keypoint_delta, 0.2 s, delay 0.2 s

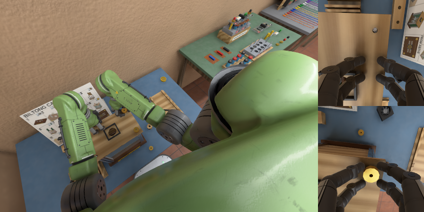R -201 641 319, 0 100 0, 73 0 68, 20, tips 18 -18 147, 18 18 147, -18 18 146, -18 -18 147. L -330 646 227, -1 100 1, -57 -2 82, 20, tips 18 18 146, 18 -18 146, -18 -18 146, -18 17 146. Base. Camera 1659, 0 88 48, 100 0 0

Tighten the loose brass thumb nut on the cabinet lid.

R498502501522500502482499500t500506500i500494500m500496500r500505500 L500515498493499509507499490t500500500i500488504m500499501r500500500 B500500500
